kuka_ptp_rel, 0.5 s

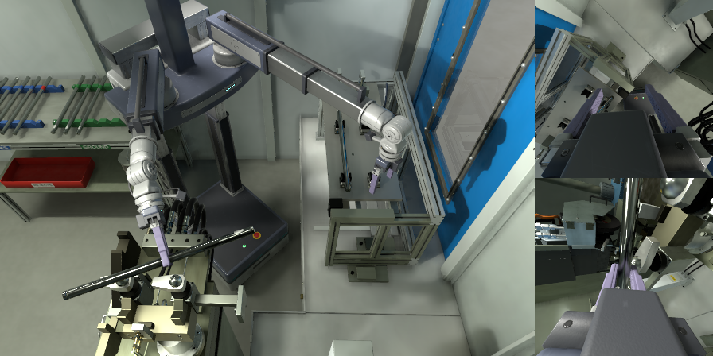R joints 34 11 32 22 -27 65, 617 -502 467, 83 -35 -42, -39 16 -91, 22. L joints 0 151 192 0 -90 0, 794 169 330, 0 0 -100, 0 -100 0, 80. Torso joints 959. Camera 1123 -561 1315, -48 38 -79, 68 73 -6

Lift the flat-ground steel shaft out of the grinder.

R: PTP_REL {A1 -1.27, A2 -6.7, A3 -13.6, A4 22.85, A5 -12.14, A6 -26.88}
R: GRIP(0.0)
